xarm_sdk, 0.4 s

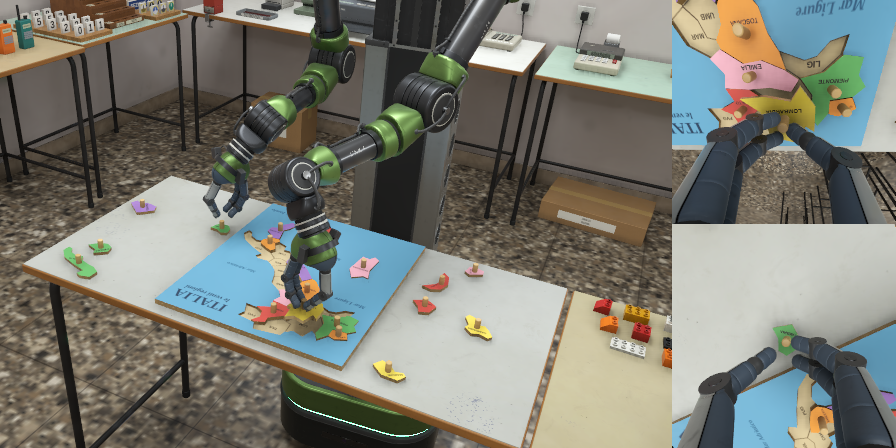R 336 -321 59, -2 -20 -98, -87 49 -8, 16, tips 0 -17 145, 12 16 147, -12 16 147. L 605 -15 70, 6 -11 -99, 28 96 -9, 3, tips 0 11 145, 12 -12 147, -12 -7 146. Base. Camera 1589 337 828, -83 -25 -49, -33 94 6
right.set_servo_cartesian([336.0, -321.4, 59.2, -175.3, -10.7, -120.2])
right.set_gripper_position(107)
right.move_thumb(0.0, -17.1, 145.5)
right.move_index(11.5, 16.3, 147.0)
right.move_middle(-11.5, 15.6, 146.6)
left.set_servo_cartesian([605.4, -14.6, 69.6, -174.7, 5.3, 164.3])
left.set_gripper_position(23)
left.move_thumb(0.0, 10.9, 145.2)
left.move_index(11.5, -12.2, 146.9)
left.move_middle(-11.5, -7.1, 145.6)
base.move(0.0, 0.0, 0.0)

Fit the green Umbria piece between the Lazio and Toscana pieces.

right.set_servo_cartesian([335.1, -321.4, 34.1, -175.3, -10.7, -120.2])
right.set_gripper_position(109)
right.move_thumb(0.0, -16.6, 145.4)
right.move_index(11.5, 16.2, 147.0)
right.move_middle(-11.5, 15.9, 146.7)
left.set_servo_cartesian([604.2, -13.5, 37.8, -174.5, 6.5, 163.8])
left.set_gripper_position(0)
left.move_thumb(0.0, 8.7, 144.7)
left.move_index(11.5, -8.7, 145.8)
left.move_middle(-11.5, -7.2, 145.6)
